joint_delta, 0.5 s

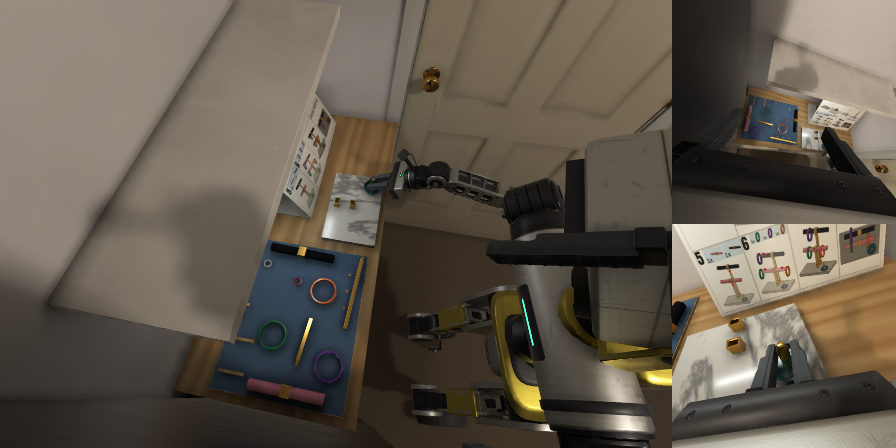R joints -41 24 39 124 -138 38 -2, 335 -482 52, 83 -20 -52, -24 -97 0, 19. L joints 152 26 -68 75 -73 108 57, 317 91 681, 69 -27 -67, -21 -96 16, 110. Torso joints 421. Base. Camera 413 122 887, 3 -47 -88, -100 -5 -1

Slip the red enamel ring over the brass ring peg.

R448505550563542535508516 L500501500501500500500500 B500500500
